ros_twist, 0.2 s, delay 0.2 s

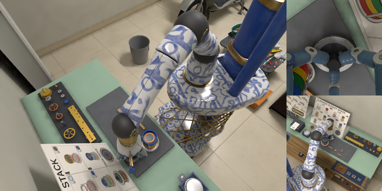R 490 299 28, 1 0 -100, 80 -60 1, 18, tips 0 -17 133, 14 8 133, -15 9 133. Camera 484 521 737, -13 -55 -83, -96 27 -3

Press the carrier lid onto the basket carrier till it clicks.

twist: {linear: {x: 0.001, y: 0.000, z: 0.042}, angular: {x: 0.00, y: 0.00, z: 0.00}}
gripper: {position: 0.002}
thumb: {thumb_x: 0.000, thumb_y: 0.000, thumb_z: 0.000}
index: {index_x: 0.006, index_y: 0.002, index_z: 0.006}
middle: {middle_x: -0.005, middle_y: 0.006, middle_z: 0.009}
